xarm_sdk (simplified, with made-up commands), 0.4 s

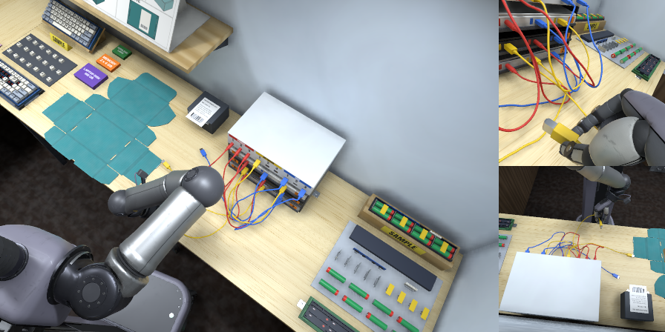R 366 -136 121, 48 0 -88, -1 -100 0, 1, tips 14 30 104, 13 50 105, 6 38 53, -9 36 47. Base. Camera 81 -424 1130, 44 12 -89, 36 -93 5
arm.set_servo_cartesian([366.4, -135.9, 121.4, -179.7, -28.7, -0.8])
arm.set_gripper_position(14)
arm.move_thumb(13.6, 29.9, 104.3)
arm.move_index(13.2, 49.5, 104.9)
arm.move_middle(5.7, 38.2, 52.5)
arm.move_ring(-8.6, 35.8, 47.1)
base.move(0.0, 0.0, 0.0)

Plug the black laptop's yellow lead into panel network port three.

arm.set_servo_cartesian([389.2, -231.1, 163.5, -179.8, -28.4, -12.3])
arm.set_gripper_position(4)
arm.move_thumb(14.8, 39.5, 101.2)
arm.move_index(14.5, 39.7, 101.2)
arm.move_middle(5.7, 37.6, 53.1)
arm.move_ring(-8.6, 35.5, 47.8)
